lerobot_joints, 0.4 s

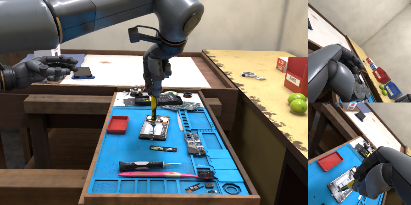R joints 74 31 -38 42 93 -84 -63, 725 -146 131, 3 2 -100, 13 99 2, 3, tips 17 35 123, 24 57 124, 6 54 124, -14 43 56. L joints 121 15 -127 114 -145 100 60, 549 23 159, 89 -45 -2, -45 -89 -5, 43, tips 17 -17 124, 26 -76 125, 6 -76 125, -13 -40 67. Torso joints 496. Camera 451 -746 353, 39 85 -36, 91 -40 3
{"right_j1.pos": 74.4, "right_j2.pos": 31.5, "right_j3.pos": -37.9, "right_j4.pos": 42.4, "right_j5.pos": 93.0, "right_j6.pos": -83.8, "right_j7.pos": -63.4, "right_grip.pos": 4, "right_thumb_x.pos": 16.5, "right_thumb_y.pos": 35.5, "right_thumb_z.pos": 123.0, "right_index_x.pos": 24.4, "right_index_y.pos": 56.8, "right_index_z.pos": 124.4, "right_middle_x.pos": 5.6, "right_middle_y.pos": 54.1, "right_middle_z.pos": 124.4, "right_ring_x.pos": -13.6, "right_ring_y.pos": 43.4, "right_ring_z.pos": 56.0, "left_j1.pos": 121.3, "left_j2.pos": 14.5, "left_j3.pos": -126.8, "left_j4.pos": 113.9, "left_j5.pos": -145.1, "left_j6.pos": 100.3, "left_j7.pos": 59.7, "left_grip.pos": 45, "left_thumb_x.pos": 16.7, "left_thumb_y.pos": -16.9, "left_thumb_z.pos": 123.5, "left_index_x.pos": 26.2, "left_index_y.pos": -76.4, "left_index_z.pos": 125.0, "left_middle_x.pos": 5.6, "left_middle_y.pos": -76.2, "left_middle_z.pos": 124.8, "left_ring_x.pos": -13.1, "left_ring_y.pos": -40.3, "left_ring_z.pos": 66.7, "t1.pos": 496.0}

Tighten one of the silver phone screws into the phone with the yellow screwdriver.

{"right_j1.pos": 75.0, "right_j2.pos": 31.1, "right_j3.pos": -37.9, "right_j4.pos": 41.2, "right_j5.pos": 93.1, "right_j6.pos": -84.3, "right_j7.pos": -64.6, "right_grip.pos": 0, "right_thumb_x.pos": 17.9, "right_thumb_y.pos": 46.9, "right_thumb_z.pos": 119.3, "right_index_x.pos": 24.4, "right_index_y.pos": 49.7, "right_index_z.pos": 121.9, "right_middle_x.pos": 5.6, "right_middle_y.pos": 49.4, "right_middle_z.pos": 122.2, "right_ring_x.pos": -13.5, "right_ring_y.pos": 43.5, "right_ring_z.pos": 55.9, "left_j1.pos": 121.3, "left_j2.pos": 14.6, "left_j3.pos": -126.9, "left_j4.pos": 114.0, "left_j5.pos": -145.2, "left_j6.pos": 100.3, "left_j7.pos": 59.8, "left_grip.pos": 45, "left_thumb_x.pos": 16.8, "left_thumb_y.pos": -17.0, "left_thumb_z.pos": 123.6, "left_index_x.pos": 26.1, "left_index_y.pos": -76.5, "left_index_z.pos": 124.9, "left_middle_x.pos": 5.6, "left_middle_y.pos": -76.4, "left_middle_z.pos": 124.8, "left_ring_x.pos": -13.2, "left_ring_y.pos": -40.4, "left_ring_z.pos": 66.3, "t1.pos": 496.0}
